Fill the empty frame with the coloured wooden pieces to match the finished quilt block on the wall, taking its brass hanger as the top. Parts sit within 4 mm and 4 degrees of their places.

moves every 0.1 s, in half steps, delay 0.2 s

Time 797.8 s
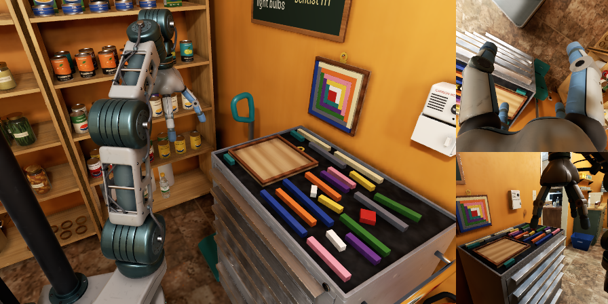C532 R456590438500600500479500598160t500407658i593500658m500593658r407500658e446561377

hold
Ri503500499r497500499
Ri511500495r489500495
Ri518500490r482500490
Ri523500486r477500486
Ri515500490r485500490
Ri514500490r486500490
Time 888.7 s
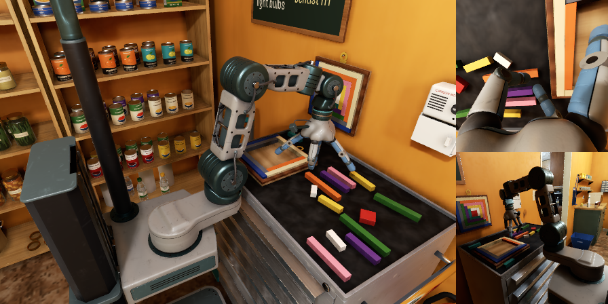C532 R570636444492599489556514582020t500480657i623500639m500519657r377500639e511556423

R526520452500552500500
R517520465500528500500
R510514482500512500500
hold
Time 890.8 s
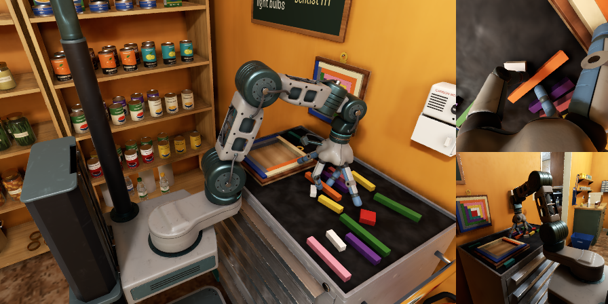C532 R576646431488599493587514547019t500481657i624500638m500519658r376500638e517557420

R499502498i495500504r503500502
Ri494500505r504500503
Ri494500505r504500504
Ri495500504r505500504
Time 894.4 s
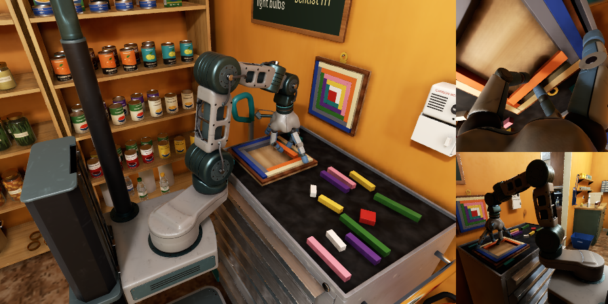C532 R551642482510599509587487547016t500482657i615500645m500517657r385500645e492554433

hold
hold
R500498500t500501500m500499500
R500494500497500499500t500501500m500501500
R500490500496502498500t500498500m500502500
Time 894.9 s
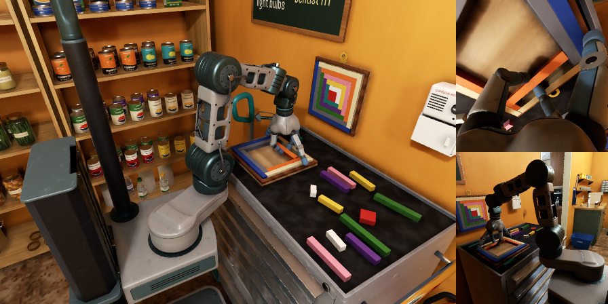C532 R551643482510599509587487547016t500482657i615500645m500517657r385500645e492554433

R498488501496502498500t500495500m500504500
R504490502m500505500r499500500
R511496505497500499500i505500497r496500496
R521500510t500498500i506500495r494500495
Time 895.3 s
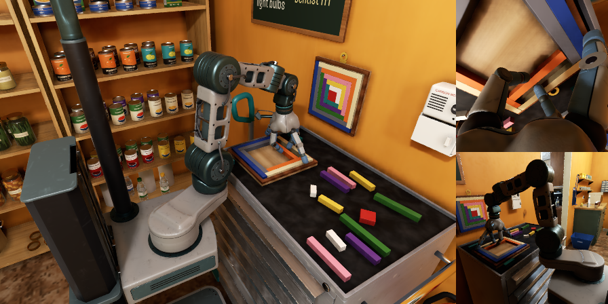C532 R551641482511599507587487547022t500479657i615500645m500520657r385500645e492554434

R527500516i507500495r494500495
R530500516i504500496
R526500514r497500497
R515500509
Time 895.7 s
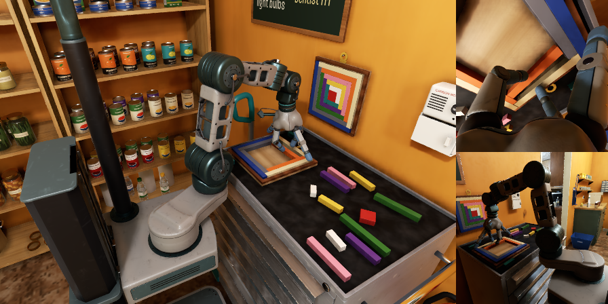C532 R556641485511599506587488547028t500477657i621500641m500523658r379500641e496555437

Rr499500499
Rt500501500
hold
Ri501500499m500498500r499500499
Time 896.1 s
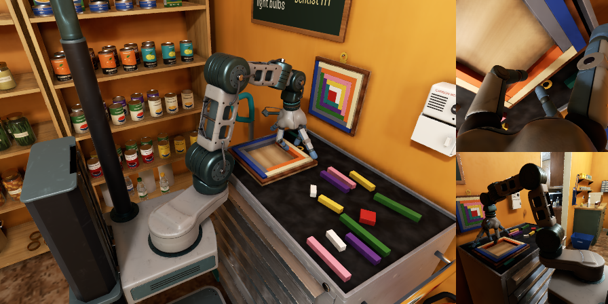C532 R559641486511599506587488547029t500476658i623500639m500523658r377500639e498556438

R496496498t500504498i500500499m500493497r501500501
R491492494t500505498i497500502m500492497r505500504
R495482482t500501500i501500499m500501500r499500499
R506474465498500501500r498500498
R523478430498500504500
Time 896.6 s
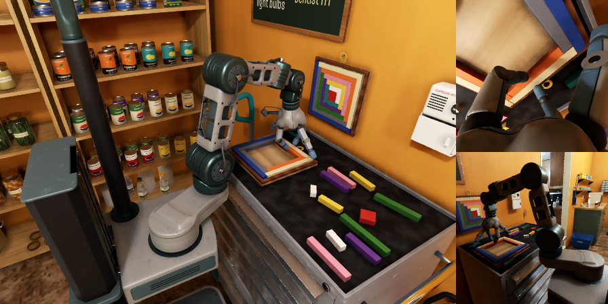C532 R558639484511599506587487547019t500479656i622500640m500517656r379500641e496555437

R535486393497500507500e505494461
R539494374496500508500
R539498371496500508500
R539500371496500508500
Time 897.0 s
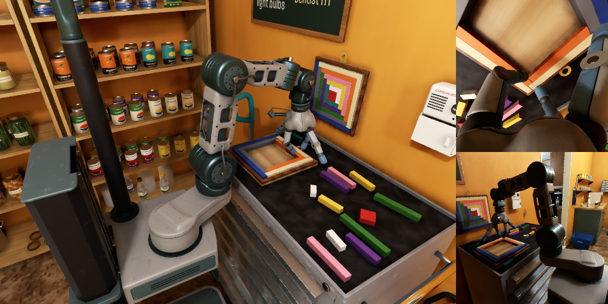C532 R564635464508600504588491547025t500478657i624500638m500522657r376500638e497554428

R544500370496500505500
R539500371496500505500
R539500371496502508500
R542500371496502508500
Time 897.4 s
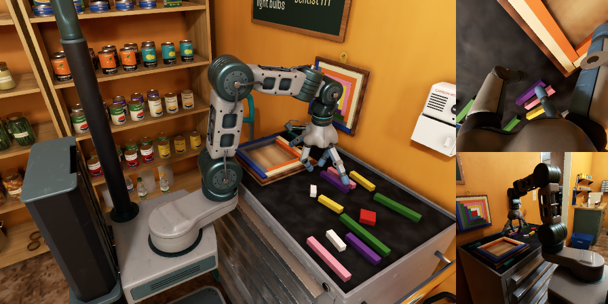C532 R572635437503600502588496548025t500478657i624500638m500522657r376500638e502553419

R542500371494500506500
R540500373494500506500
R540502373496500505500
R540510375496500505500
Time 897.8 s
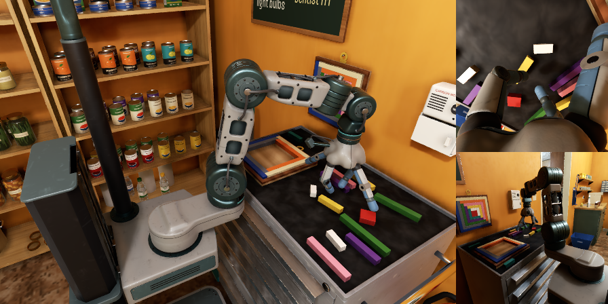C532 R580635409498600499588503548025t500478657i624500638m500522657r376500638e511554409

R537516382496500505500
R526522413
R517524446
R506516477497500499500
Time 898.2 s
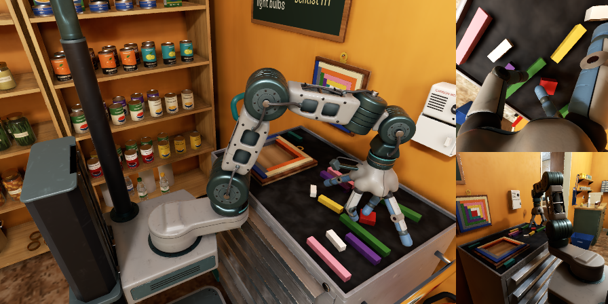C532 R587638385494600498588507548025t500478657i624500638m500522657r376500638e522557399

hold
hold
hold
hold
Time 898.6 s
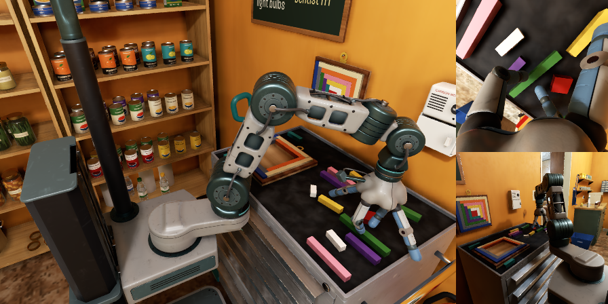C532 R588640381494600497588507548025t500478657i624500638m500522657r376500638e524558397

R500508500
R500518500
R498524501500502500500
R498522501
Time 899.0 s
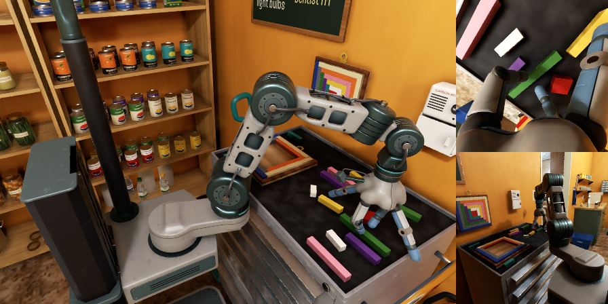C532 R588642381494600496588507548025t500478657i624500638m500522657r376500638e524558397

R500512500
hold
hold
hold
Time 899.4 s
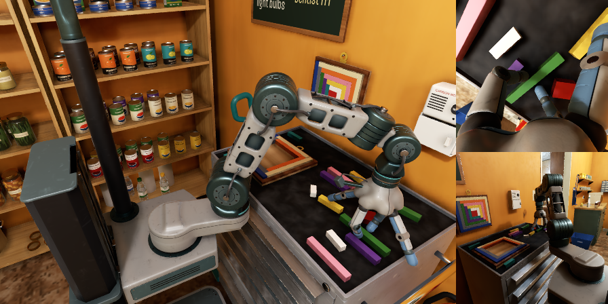C532 R588645382494600496588507547025t500478657i624500638m500522657r376500638e525558397

R497500499t500504500m500496500
R496500498
R496500498t500504500m500496500
Rt500504500m500496500
Rt500502499i499500501m500498499r501500501
Ri496500504m500497499r504500504
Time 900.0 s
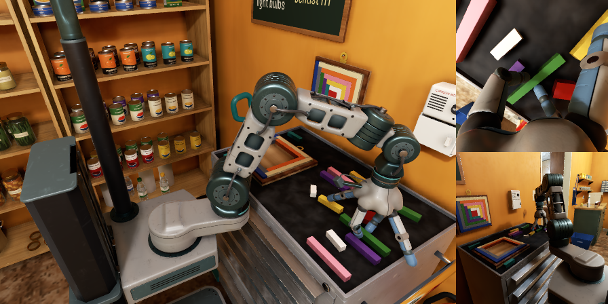C532 R587645381494600497588507547017t500482657i624500638m500518657r376500638e524558397

R500496500t500502499i494500505m500496498r506500505
R500480500
R499464503m500497499
R491458515500506500500i497500503r503500503
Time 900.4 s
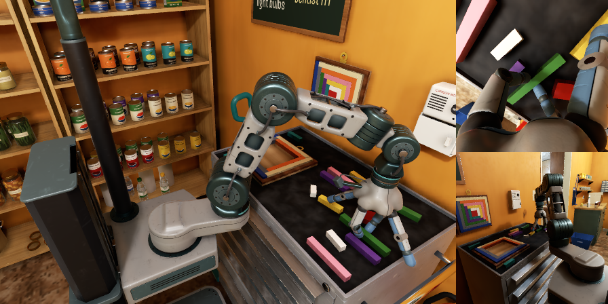C532 R587645381494600497588507547015t500483657i620500642m500517657r380500642e524558397

R482460534501516502500i497500502
R463472568499530503500i497500502r503500502
R449486596499542503500i499500501r500500499
R442496612501550502500
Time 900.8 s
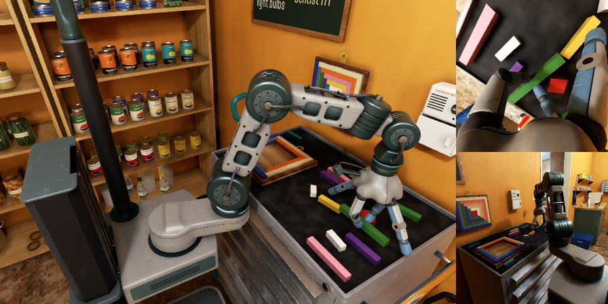C532 R585636386493600497592507539015t500483657i616500645m500517657r383500645e518556401

R440498612501552502500r501500500
R439500610502550503500i501500499
R440500612502550503500i503500498r500500501
R441500613502552503500
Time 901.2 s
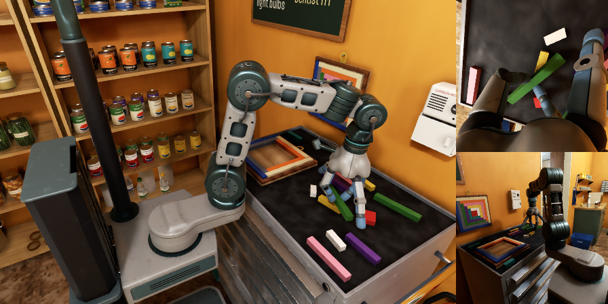C532 R572635410492600500600508504015t500483657i616500645m500517657r384500644e506554413

R440500612504552502500i500500499r500500501
R440500612504550502500i500500499
R440500612504550502500i499500501r498500498
R440500612503550501500i498500502
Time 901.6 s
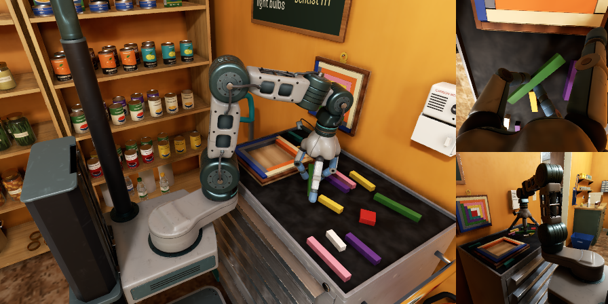C532 R560635434491600505594510467015t500483657i618500644m500517657r384500645e495553422

R440500612503552501500
R440498612504552502500
R441500611506550501500i500500499r499500499
R440502609504546499500
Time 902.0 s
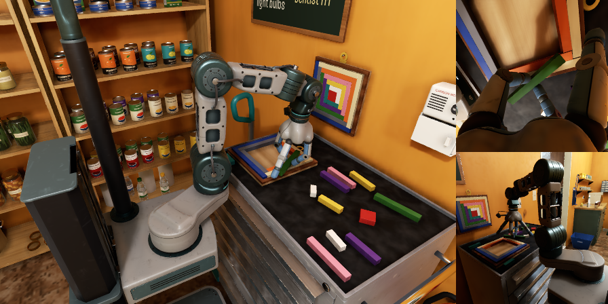C532 R547635458494599509575511435015t500483657i616500645m500517657r382500644e485553429

R443502602503542501500i499500500
R456504579503528501500
R474504551503514501500
R489502524502506499500
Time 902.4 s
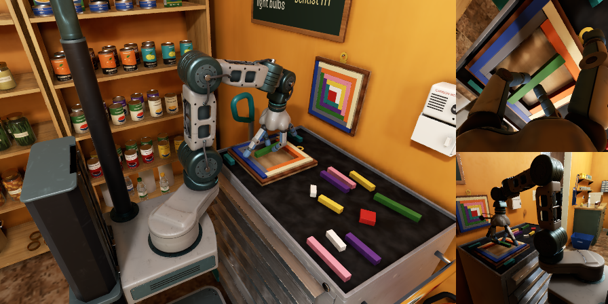C532 R535636481497599512551512415015t500483657i615500645m500517657r381500643e479553435

hold
hold
R501500497
hold
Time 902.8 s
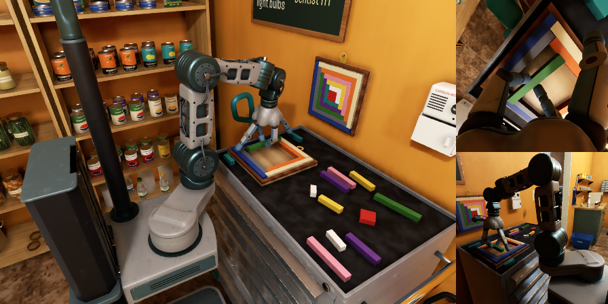C532 R532636486498599513547512413015t500483657i615500645m500517657r381500643e479553436

R503504501501500502500
R504510502
R503512501
R500510500
